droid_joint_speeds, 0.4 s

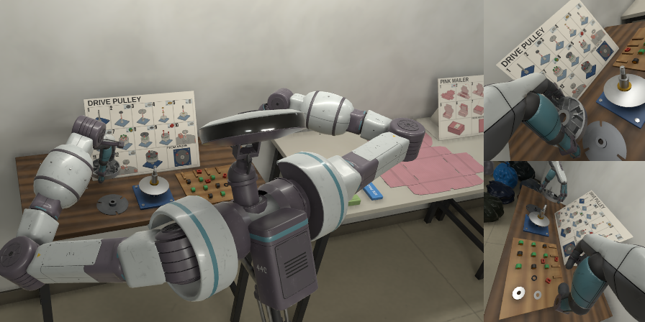R joints 126 89 -101 118 99 -51 -20, 595 -417 155, 1 -1 -100, 72 69 0, 21, tips 24 30 133, 25 87 135, 8 54 93. L joints 83 34 -48 105 56 -79 13, 760 53 130, 0 0 -100, -76 65 1, 101, tips 22 3 155, 30 -118 155, 6 -118 155. Torso joints 422. Camera -622 759 1326, 58 -57 -59, -62 -77 13

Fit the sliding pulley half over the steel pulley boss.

[0.00, 0.00, 0.00, 0.00, 0.00, 0.00, 0.00, 0.83, 0.000, 0.000, 0.000, 0.000, 0.000, 0.000, 0.000, 0.000, 0.000, 0.09, -0.28, -0.11, 0.40, -0.55, -0.64, 1.11, 0.27, 0.000, 0.000, 0.000, 0.000, 0.000, 0.000, 0.000, 0.000, 0.000, 0.000]
